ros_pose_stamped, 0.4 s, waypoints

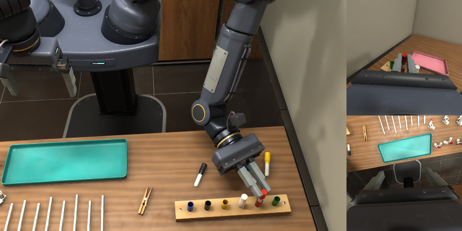R 445 22 266, 0 0 -100, 0 -100 0, 110. L 571 488 88, 85 50 -17, 51 -86 1, 13. Camera 910 303 809, -60 -2 -80, -3 100 0
right_pose: {position: {x: 0.4451, y: 0.0217, z: 0.2663}, orientation: {x: 1.000, y: 0.000, z: -0.001, w: 0.001}}
right_gripper: {position: 0.1100}
left_pose: {position: {x: 0.5714, y: 0.4876, z: 0.0882}, orientation: {x: -0.736, y: -0.205, z: -0.623, w: 0.169}}
left_gripper: {position: 0.0126}

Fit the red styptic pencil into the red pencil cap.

right_pose: {position: {x: 0.4450, y: 0.0216, z: 0.2660}, orientation: {x: 1.000, y: 0.000, z: -0.001, w: 0.000}}
left_pose: {position: {x: 0.5706, y: 0.4879, z: 0.0675}, orientation: {x: -0.735, y: -0.202, z: -0.624, w: 0.171}}
left_gripper: {position: 0.0002}
